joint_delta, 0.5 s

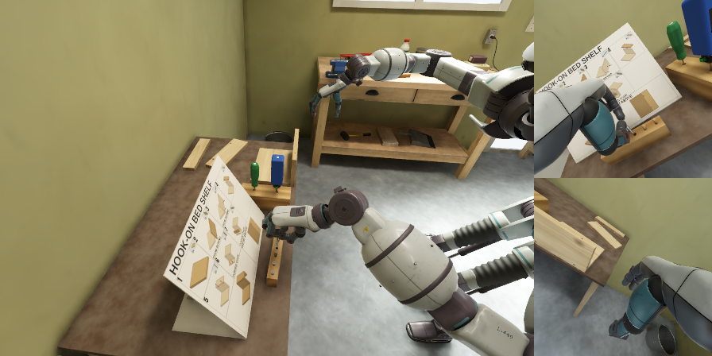R joints 114 84 -80 115 69 -61 36, 682 -470 165, 0 0 -100, 100 0 0, 90, tips 21 3 153, 30 113 155, 6 113 154. L joints 76 50 -40 107 33 -66 41, 842 287 99, 27 -1 -96, -96 3 -27, 0, tips 24 -46 133, 27 -68 136, 9 -56 78. Torso joints 371. Base. Camera 812 788 727, 10 -78 -62, -99 -13 1

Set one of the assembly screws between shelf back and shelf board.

R500500500500500500500501t500500500i500500500m500500500 L506500502502506492498500t501495498i501506496m500500500 B500500500
